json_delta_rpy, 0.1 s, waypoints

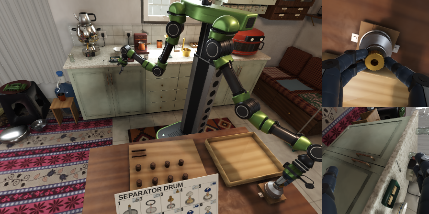R 445 -648 151, 50 -60 -62, 40 -47 79, 126, tips 0 -75 146, 12 74 147, -12 74 147. L 101 842 110, -2 1 -100, 99 -14 -2, 25, tips 0 22 145, 12 -21 146, -12 -20 146. Base. Camera 862 849 902, -43 -64 -64, -86 51 6

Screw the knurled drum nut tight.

{"right": {"position": {"x": 0.7, "y": -0.4, "z": -0.5}, "rotation": {"roll": 0.1, "pitch": 0.0, "yaw": 0.1}, "index": {"index_x": 0.0, "index_y": -0.1, "index_z": 0.0}, "middle": {"middle_x": 0.0, "middle_y": -0.1, "middle_z": 0.0}}, "left": {"position": {"x": 0.9, "y": -0.8, "z": 0.5}, "rotation": {"roll": -0.7, "pitch": -1.0, "yaw": -31.9}, "grip": 0.09, "thumb": {"thumb_x": 0.0, "thumb_y": -9.4, "thumb_z": -3.2}, "index": {"index_x": 0.0, "index_y": 7.3, "index_z": -1.9}, "middle": {"middle_x": 0.0, "middle_y": 7.0, "middle_z": -2.3}}, "base": {"forward": -0.6, "left": 0.1, "turn_left": 0.0}}
